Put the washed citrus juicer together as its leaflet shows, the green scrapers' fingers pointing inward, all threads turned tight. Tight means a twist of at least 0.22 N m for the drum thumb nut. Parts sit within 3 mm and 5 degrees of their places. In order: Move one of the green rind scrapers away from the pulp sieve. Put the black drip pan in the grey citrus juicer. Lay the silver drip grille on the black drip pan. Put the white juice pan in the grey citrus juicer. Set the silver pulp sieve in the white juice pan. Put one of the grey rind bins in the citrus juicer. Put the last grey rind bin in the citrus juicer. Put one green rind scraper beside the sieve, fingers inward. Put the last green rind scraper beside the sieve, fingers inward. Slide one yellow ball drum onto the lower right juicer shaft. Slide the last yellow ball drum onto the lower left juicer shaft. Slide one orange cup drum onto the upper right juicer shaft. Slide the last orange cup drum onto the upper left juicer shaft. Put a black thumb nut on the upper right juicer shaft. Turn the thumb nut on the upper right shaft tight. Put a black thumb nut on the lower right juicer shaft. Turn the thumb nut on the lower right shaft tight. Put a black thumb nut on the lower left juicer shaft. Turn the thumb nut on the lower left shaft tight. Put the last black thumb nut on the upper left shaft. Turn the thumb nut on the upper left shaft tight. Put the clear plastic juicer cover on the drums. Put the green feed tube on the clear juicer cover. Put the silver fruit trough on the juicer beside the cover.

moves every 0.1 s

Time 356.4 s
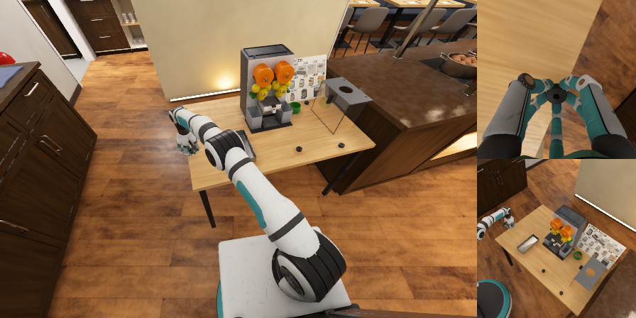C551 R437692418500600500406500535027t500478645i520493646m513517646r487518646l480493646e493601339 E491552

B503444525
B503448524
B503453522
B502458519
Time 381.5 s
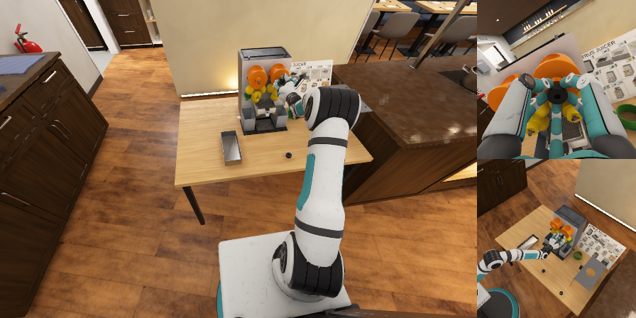C551 R564625482485500599516599502029t500478646i522492646m514520646r487518646l479493645e559566338 E491552

R500499498497500523500r506492495l508503496
R500498498493500541500t500507496i488505494m493490495r507490494l509503496
R500499498492500549500t500510495i485506492m491488492r509487492l513504493
R500499498492500551500t500513493i481508489m489485490r511484489l516505491
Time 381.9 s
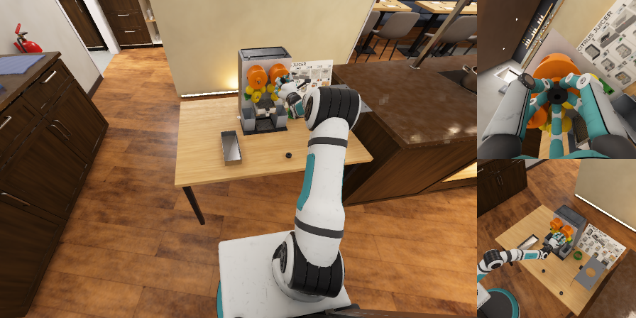C551 R564625482485500599464593494028t500478645i522492646m514519645r488517646l480494645e559566338 E491552

R499499498492500551500t500514493i480508488m488484489r512483488l518505490
R499499498492500551500r511484489
R499499498492500551500i480509488l517505490
R499500498492499550500
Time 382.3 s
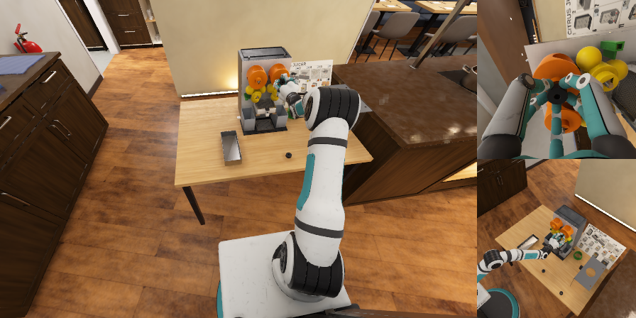C551 R564625482485500599409539486027t500478645i522492646m513518645r488517645l480493645e559566338 E491552

R499500498492499550500
R499500498492500551500
R499500498492500551500
R498500498492500550500i481509489m490485490
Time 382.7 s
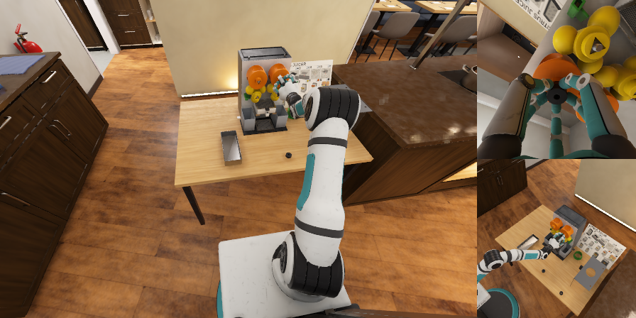C551 R564625483485500599408463486027t500478645i521492645m513518645r487517645l480493645e559566338 E491552

R498499498492499550500
R498499498492499551500
R498499498492500551500
R498499498492500550500
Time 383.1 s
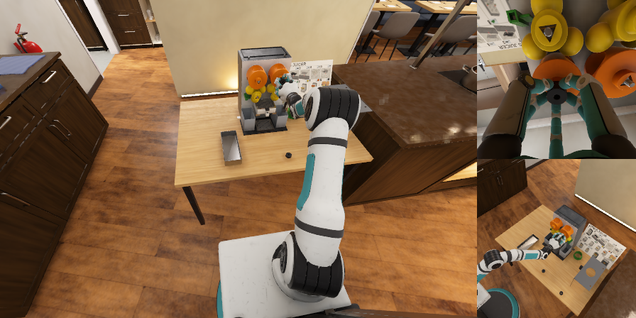C551 R564625483485500599461408494027t500478645i521492645m513518645r487516645l480493645e559566338 E491552

R497499498492499550500
R497499498492499551500
R498498498492500551500t500513493i483508489m491485491r512485489
R498498498493500550500
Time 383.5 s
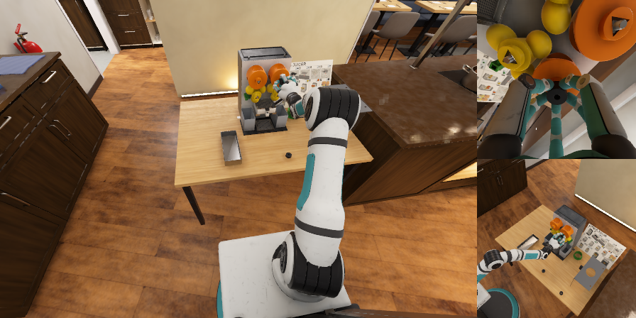C551 R564625483485501599536407506027t500478645i521492645m512519645r487517645l480493645e559566338 E491552

R497498498493500550500
R498498498492499551500
R498497498492499551500
R498497498493500551500
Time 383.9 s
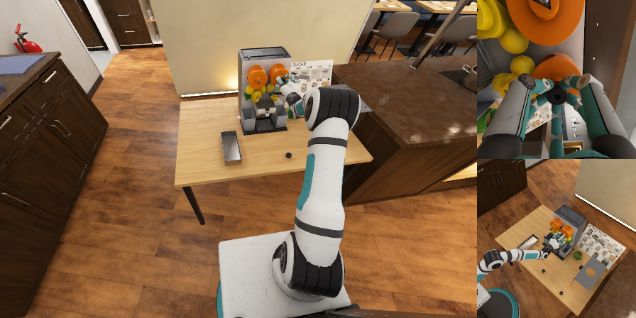C551 R564626483484501599591460515028t500479645i521493645m513519645r487517646l480494645e559566338 E491552

R498497498493500550500i482508489m491483490l518504490
R498497498492500550500
R499497498492500551500
R499497498493500551500
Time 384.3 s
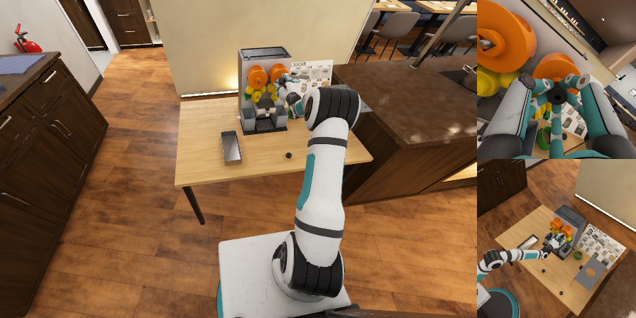C551 R564625483485501599592537514028t500479645i521493645m513519645r487517646l480493645e559566338 E491552

R499498498493500550500
R499498498493500546500
R499498498496500527500
R499498498499500509500
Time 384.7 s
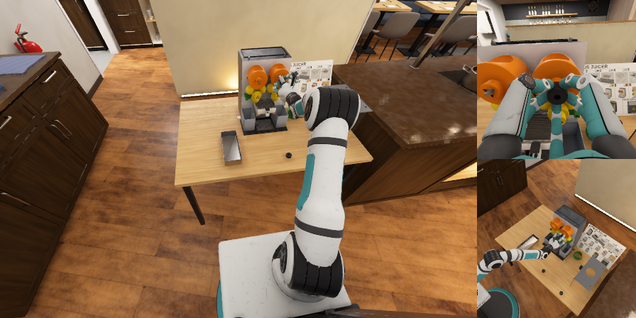C551 R564625483485500599554584508028t500479645i521492645m513519645r488517645l480493645e559566338 E491552

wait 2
Rt500509496i487506493m493488493r508488493l512503494
Rt500503499i496502498m498496498r503496498l504501498
Rt500499500i501500500m500501500r500501500l499500500
hold
Rt500499500m500500499r499500500
Ri500500499r499500500l499499500
Rt500497500i502499500m502502500r498502500l497498500
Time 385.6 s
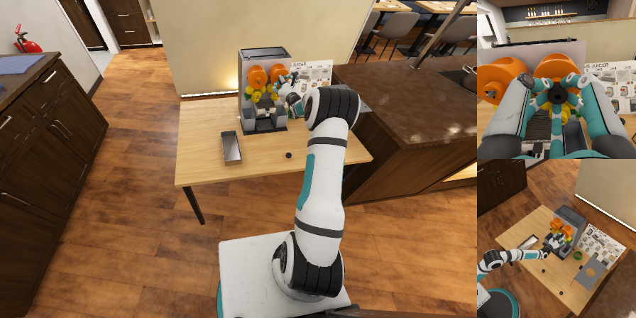C551 R564625483485500599552585508032t500477646i524492646m515521646r487519646l479493645e559566338 E491552

Ri503499500m502502500r498503499l497498500
Rt500497500m502502500r498502499
Rt500498500r498502500l498500500
R501499499501500495500t500497501m501501501r498502501l497500501
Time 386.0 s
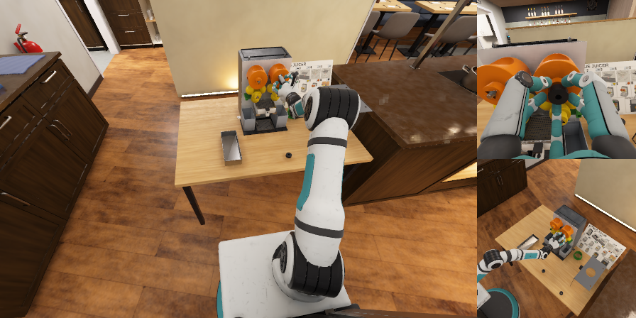C551 R563625483485500599552585508038t500474646i526491646m517523646r485522645l476492645e559566338 E491552

R501499499504500476500i501500501l497499501
R500499499507500458500t500498501i502500501
R500499499508500451500t500498500r499501501l498499501
R500499499508500450500
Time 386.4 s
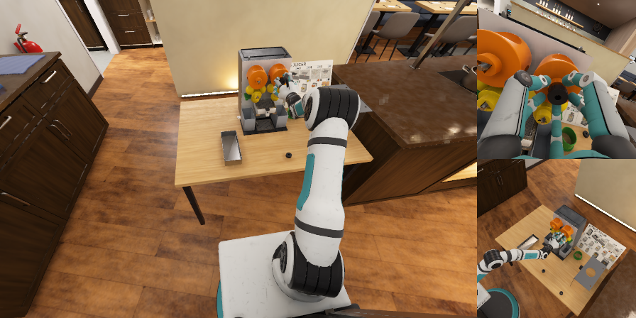C551 R564625483485500599584553513042t500471647i528491646m517524647r483523646l473491646e559566339 E491552

R501498499508500450500r499501500
R500498499508500450500l499500500
R500499499508500450500
R500499499508500450500
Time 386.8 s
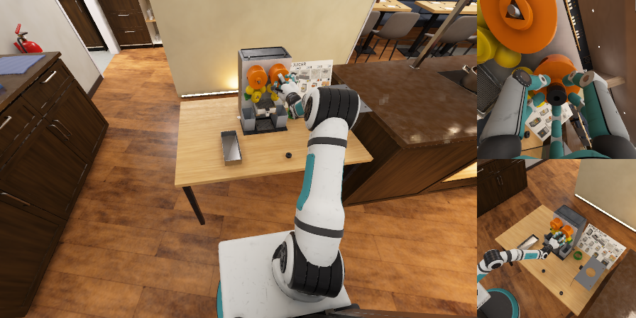C551 R564625483484500599596478515044t500470646i528491647m517524647r482524646l472491646e559566339 E491552

R501499499508500450500
R501499498508500450500
R500499498508500450500
R500498499508500450500
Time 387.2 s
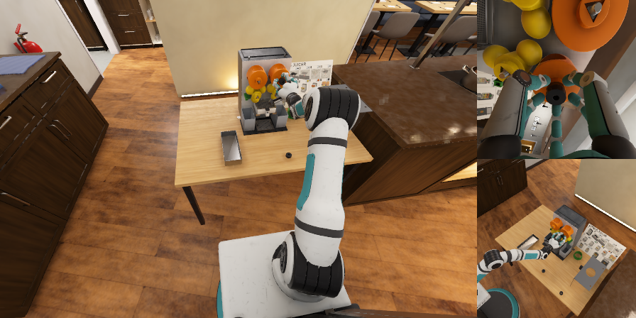C551 R564625482484500599553416508044t500470646i528491647m517524647r482524646l472491646e559566339 E491552

R500498499508500450500
R500499499508500450500
R500499499508501450500
R500499499508501450500
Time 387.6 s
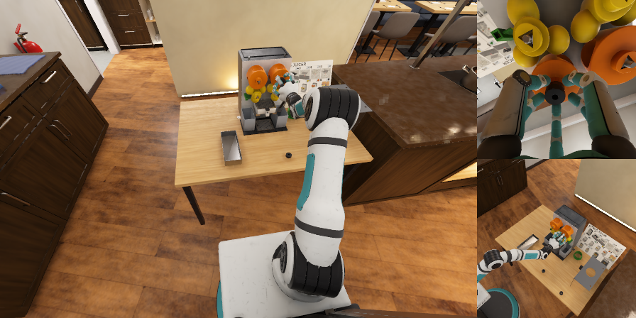C551 R564625483484500599469405495044t500470646i528491647m517524647r482524646l472491646e559566339 E491552

R500499499508500450500
R500499499508500450500
R501499499508500450500
R500499499508500450500
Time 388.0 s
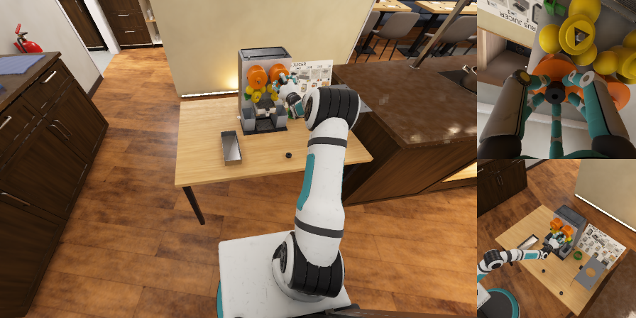C551 R564625483484500599412455486044t500470646i528491647m517524647r482524646l472491646e559566339 E491552

R500498499508500450500
R500498499508500450500
R500499499508500450500
R500499499508500450500
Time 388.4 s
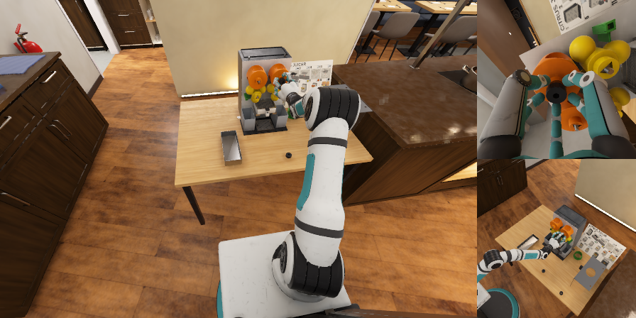C551 R564625483484500599406531485044t500470646i528491647m517524647r482524646l472491646e559566338 E491552

R500499499509500450500
R500499499509500450500
R501499499508500450500
R501498499508500450500
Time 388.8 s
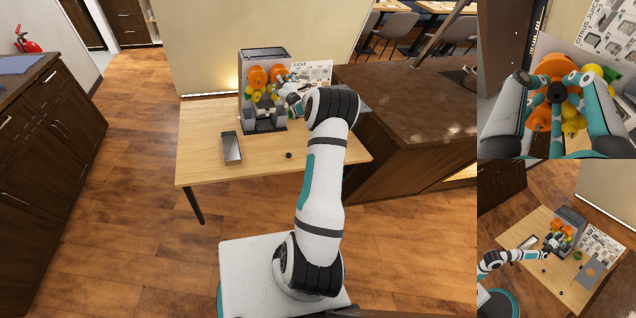C551 R564625483484500599455589493044t500470646i528491647m517524647r482524646l472491646e559566338 E491552

R500498499508500450500
R500499499507500455500
R500499498505500474500
R500499498502500492500
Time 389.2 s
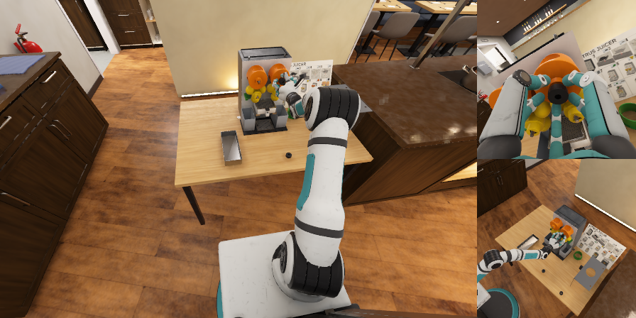C551 R564625482484500599515599503044t500470646i528491647m517524647r482524646l472491646e559566338 E491552

hold
R500499499500500500500
hold
Rt500502500i498501500m499498500r501499500l501501500
Rt500505500i495501500m497496500r503496500l504502500
hold
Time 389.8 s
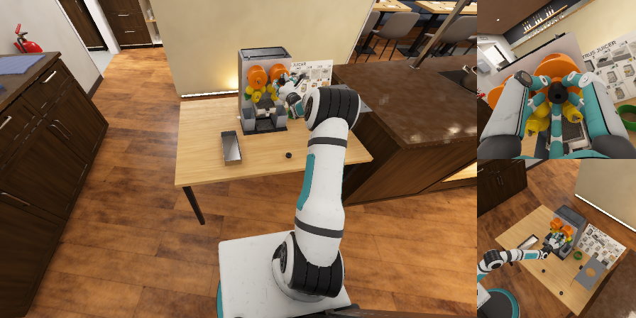C551 R563625482484500599516599503038t500473646i526492647m516522647r484522647l473492646e559566338 E491552

Rt500505500i495502500m497496500r503496500l504501500
Rt500504500i496502500m499500500r503496500l505501500
Rt500502499i495502498m497496498r503496498l504501498
Rt500507496i487504493m492489493r507490494l511504494
